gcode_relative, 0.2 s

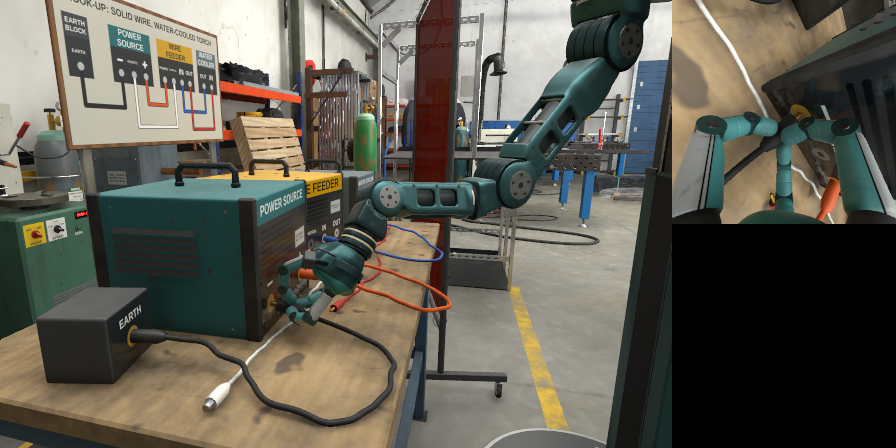R 618 365 47, 75 5 -65, 39 -84 39, 12, tips 0 -17 138, 5 3 130, -17 10 138. Base. Camera 353 1006 344, 26 -94 -22, -96 -26 -1

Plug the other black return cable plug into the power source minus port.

G91 G1 X0.8 Y-0.1 Z4.8 A0.7 B-5.5 C-0.1 S0.0
M100 (thumb) 0.0 1.2 -1.8
M100 (index) -2.3 -1.2 -2.2
M100 (middle) 2.0 0.0 -1.8
